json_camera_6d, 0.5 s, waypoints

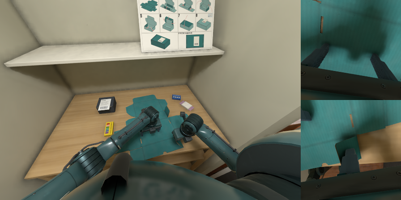R 166 221 577, -5 61 79, 96 -18 20, 0. L -1 207 648, -3 67 74, 96 -19 21, 99. Base. Head -14 43. Camera 608, 0 -73 -68
{"right": {"position": [0.166, 0.221, 0.577], "rotation": [-0.270, -0.770, 0.578, 0.962, -0.184, 0.203], "gripper": 0.000}, "left": {"position": [-0.001, 0.207, 0.648], "rotation": [-0.279, -0.719, 0.636, 0.960, -0.190, 0.207], "gripper": 0.099}, "base": [0.000, 0.000, 0.000], "head": [-0.239, 0.751]}

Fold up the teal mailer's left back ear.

{"right": {"position": [0.206, 0.186, 0.576], "rotation": [-0.270, -0.774, 0.572, 0.961, -0.185, 0.203], "gripper": 0.000}, "left": {"position": [-0.010, 0.193, 0.634], "rotation": [-0.282, -0.696, 0.661, 0.959, -0.184, 0.215], "gripper": 0.050}, "base": [0.000, 0.000, 0.000], "head": [-0.239, 0.751]}
